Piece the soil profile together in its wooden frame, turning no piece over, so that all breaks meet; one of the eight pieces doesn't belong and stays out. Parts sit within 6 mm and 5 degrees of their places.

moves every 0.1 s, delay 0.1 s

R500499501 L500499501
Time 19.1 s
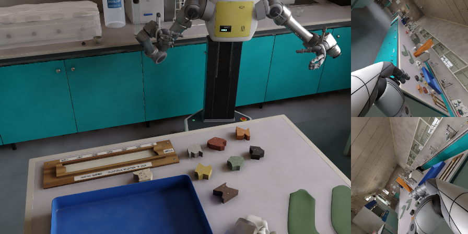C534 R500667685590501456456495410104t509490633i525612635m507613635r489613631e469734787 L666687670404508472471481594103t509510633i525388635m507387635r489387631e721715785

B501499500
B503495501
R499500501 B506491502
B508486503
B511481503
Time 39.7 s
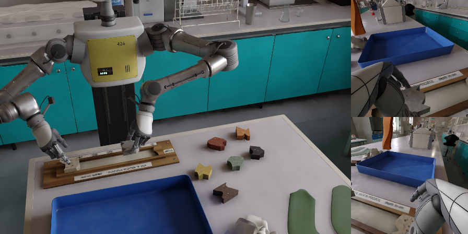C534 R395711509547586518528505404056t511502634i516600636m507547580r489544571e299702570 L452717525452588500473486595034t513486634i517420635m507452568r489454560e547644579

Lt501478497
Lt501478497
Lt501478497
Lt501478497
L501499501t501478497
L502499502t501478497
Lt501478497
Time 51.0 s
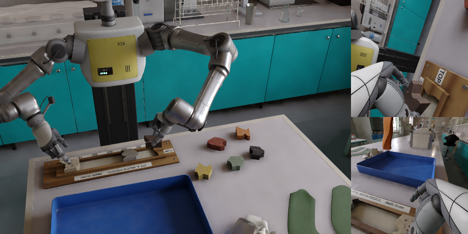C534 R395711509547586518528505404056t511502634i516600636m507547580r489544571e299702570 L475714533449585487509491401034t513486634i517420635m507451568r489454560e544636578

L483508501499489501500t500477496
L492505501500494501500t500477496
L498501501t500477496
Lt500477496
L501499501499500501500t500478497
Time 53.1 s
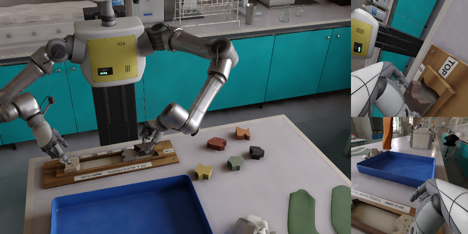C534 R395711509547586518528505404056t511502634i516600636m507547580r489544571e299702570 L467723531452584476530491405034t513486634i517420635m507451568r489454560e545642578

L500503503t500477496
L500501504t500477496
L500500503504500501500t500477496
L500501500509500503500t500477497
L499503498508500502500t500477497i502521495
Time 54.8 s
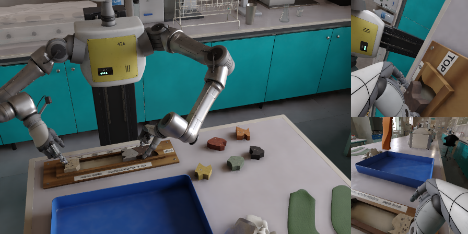C534 R388710507547587518528505404056t511502634i516600636m507547580r489544571e295700575 L465726531449585485530501405037t512488634i516419635m507451568r489454560e541648574

R447492489500501500500e483490520 L500496501t500501500i500499500
R447492488e485490517 L501495501t500501500i500498500
R450493488e488492514 L503486500500499500500t499505500i500493500m500501502r500501502
R454493490 L506474499500498500500t499507500i500489500m500501506r500501505
R463493492500501500500 L520471494500492500500t499509500i500487500m500500506r500501506
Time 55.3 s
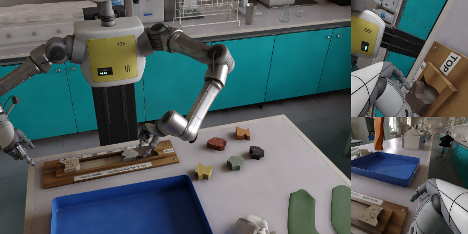C534 R360706501547586517527504404056t511502634i516600636m507547580r489544571e286695585 L465722530450585484531501405042t512491634i516413635m507452569r489454561e543644576

R474495495 L538477488500484500500t499509500i500488500m500500507r500501506e519486519
R486497498 L551485483500479500500t499505500i500493500m500501506r500501505
L554491481500478499500t500501500m500501505r500501504
R500499501 L553495481501478499500t500498500r500501503
L552497480501478499500
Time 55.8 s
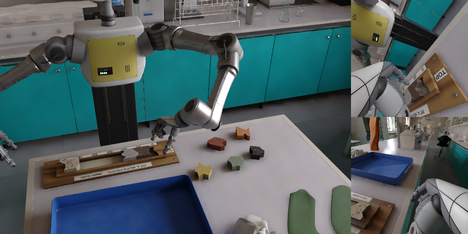C534 R350705499548586517526504404056t511502634i516600636m507547580r489544571e285693587 L488712521458586470560501420057t510500634i516400636m507453579r489456570e554639588

R500499501 L551500480500478499500m500500501
L551502481500478499500
L549504482500479499500
L544506484500481499500e505505506
L534510487499485499500
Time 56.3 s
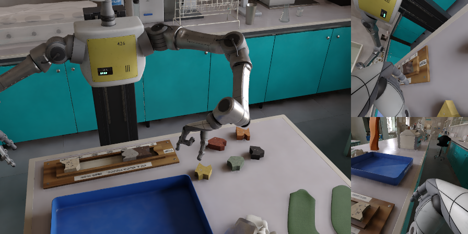C534 R350705499548586517526504404056t511502634i516600636m507547580r489544571e285693587 L513713510472587458584501447056t511499634i516400636m507453580r489457571e560641594

L523512492499490499500
L512509496500495500500
L504503499500498500500
hold
hold
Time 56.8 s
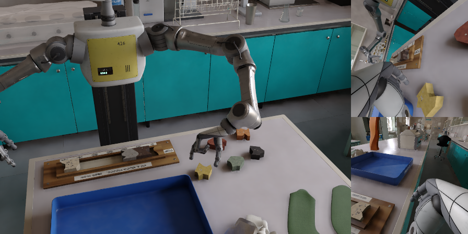C534 R350705499548586517526505404056t511502634i516600636m507547580r489544571e285693587 L525718505480587455592501461056t511499634i516400636m507453580r489457571e561644596

hold
L500500502
L500502502t500498500i500502500
L500507501t501496500i500504500
L500513501t501496500i500504500
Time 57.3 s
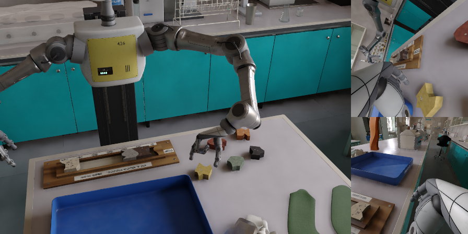C534 R350705499548586517526505404056t511502634i516600636m507547580r489544571e285693587 L524719505480587454592501461053t511497634i516402636m507453580r489457571e561645595

L500518501500499500500t501496500i500504500
L500520501t501496500i500504500
L500518501t501495500i500504500
L500513501t501496500i500504500
L500506502t501496500i500505500
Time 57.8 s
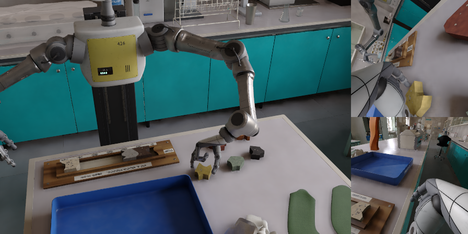C534 R350705499548586517526505404056t511502634i516600636m507547580r489544571e285693587 L524729505480587455593501462043t512490634i516408636m507453580r489457571e560651594

Lt501496500i500505500
Li500505500
L500499501t501497500i500505500
Lt500502500i500505500
Li500505500
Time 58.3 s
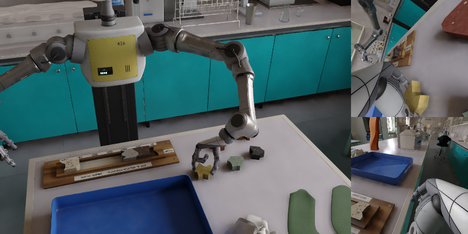C534 R350705499548586517526505404056t511502634i516600636m507547580r489544571e285693587 L524729505481587454593501462036t512487634i516415636m507453580r489457571e560651594

Li500501500
Lt500493500i500506499m500500499
Lt501484499i501513498m500500496r500500497
Lt501476497i502521495
Lt501478497m500500497r500500497
Lt501478497i502522495m500500497r500500497
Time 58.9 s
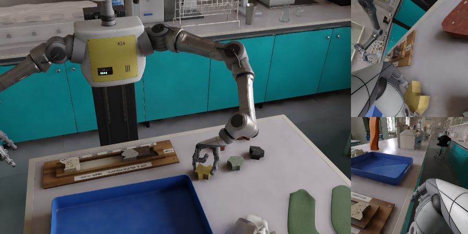C534 R350705499548586517526505404056t511502634i516600636m507547580r489544571e285693587 L524729505481587454593501462033t513486634i516419635m507453577r489457568e560651594

Lt501478496m500500497r500500497
Re501501498 Lt501478496m500500497r500500497e499506499
Lt501478496m500500497r500499497e500510500
L500496501t501478497m500500497r500499497e501512501
L500482502499501500500t501478497m500500497r500499497e503502502
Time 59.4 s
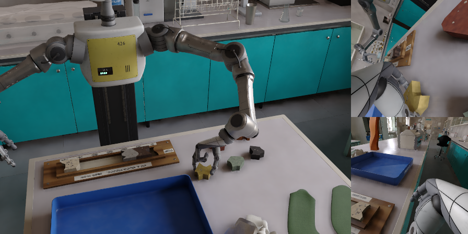C534 R350705499548586517526505404056t511502634i516600636m507547580r489544571e285693587 L524729505481587454593501462033t513486634i516420635m507453572r489456564e561654595

L498469506499503500500t501478497m500500497r500499498
L491461517500511500500t501478497m500499497
L482462528500520500500t500478497r500499499
L478469533500526499500t500478497r500498499
L476477534500528500500t500478497
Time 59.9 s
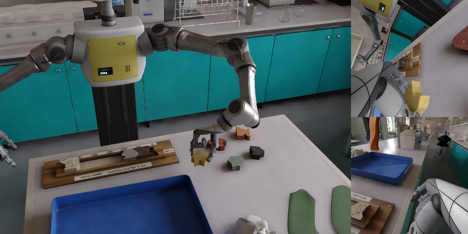C534 R350705499548586517526505404056t511502634i516600636m507547580r489544571e285693587 L519713514472586458583499444034t513486634i516420635m507452568r489454561e563644599

L476483532501529500500t500477497
L475486531501530500500t500477496
L474487529500531500500t500477496
L473489527500531500500t500477496
L472490525500531499500t500478496e484492479
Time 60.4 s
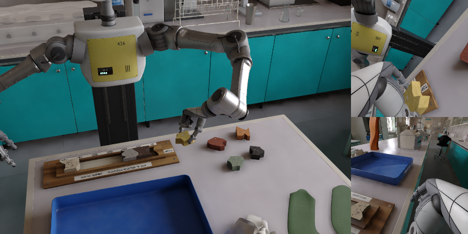C534 R350705499548586517526505404056t511502634i516600636m507547580r489544571e285693587 L506705529456586475547498412034t513486634i516420635m507452568r489453560e561640596

L471491523500531499500t499478496i503521495e479486475
L471493520500531500500t499478496e477487474
L471494518501531500500t499478497
L470494516501531500500t500478497
L470495514500531500500t500478496
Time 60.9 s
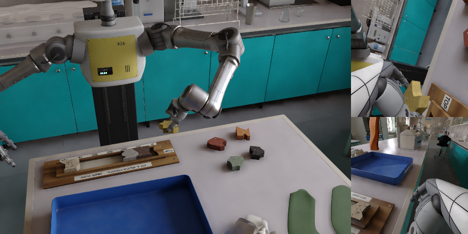C534 R350705499548586517526505404056t511502634i516600636m507547580r489544571e285693587 L489701543450587505485497401034t513486634i516420635m507452568r489453560e548634583

L470496511499531500500t500478496
L469496509499531500500t499478496
L468497507500531500500t499478497
L468497504500531501500t499478497
L469498501499531501500t499478497
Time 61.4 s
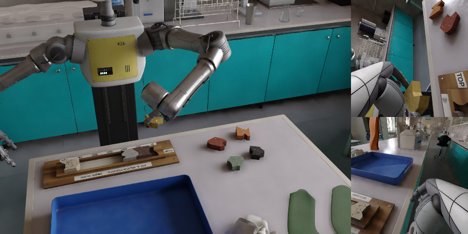C534 R350705499548586517526505404056t511502634i516600636m507547580r489544571e285693587 L474699548459587528437496422034t513486634i516420635m507452568r489453560e535632571

L468499500499531500500t499478497
L468499498499531500500t499478496
L467499495499531501500t499478496
L467501493499530501500t499478496
L467502491499530501500t499478497
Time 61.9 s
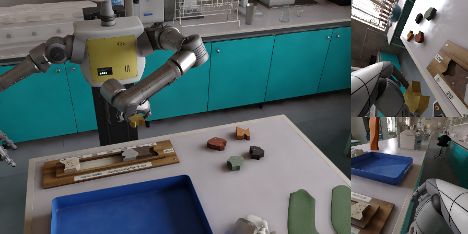C534 R350705499548586517526505404056t511502634i516600636m507547580r489544571e285693587 L457699547480586546405494470034t513486634i516420635m507452568r489453560e511631560

L467502489499530501500t499478497
L468502487499530501500t499478497
L467503485499530501500t499478496
L467504483499530501500t499478496
L468505481499530501500t499478496
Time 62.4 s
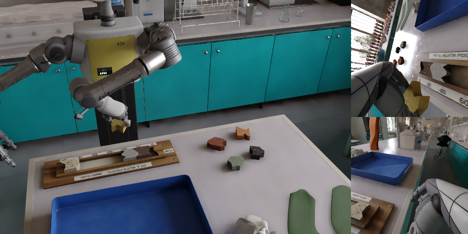C534 R350705499548586517526505404056t511502634i516600636m507547580r489544571e285693587 L438701539511586550406493532034t513486634i516420635m507452568r489453560e481629555

L468506479499530502500t499478497
L468507476499530502500t499478497
L468509474499529502500t499478497
L469511473499529502500t499478496
L471514473499528502500t499478496
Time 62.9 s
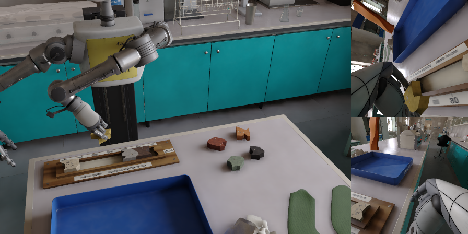C534 R350705499548586517526505404056t511502634i516600636m507547580r489544571e285693586 L421706526534586539437490577034t513486634i516420635m507452568r489453560e462629557

L478513478499522501500t499478496e484515501
L490506489498511501500t498478497e493512499
L499502497t498478497e500506499
L502499500t498478497
Lt498478496
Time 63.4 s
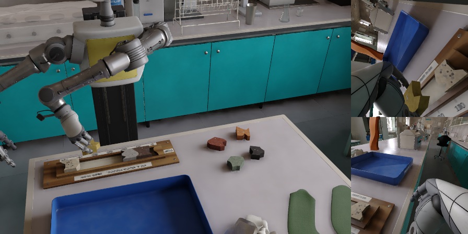C534 R350705499548586517526505404056t511502634i516600636m507547580r489544571e285693586 L414710518543586528459491591034t513486634i516420635m507452568r489453560e458633557

Lt498477496
L504498502t498478496
L515494506t498478496
L528490511t498478496
L541490516500501501500t498478496
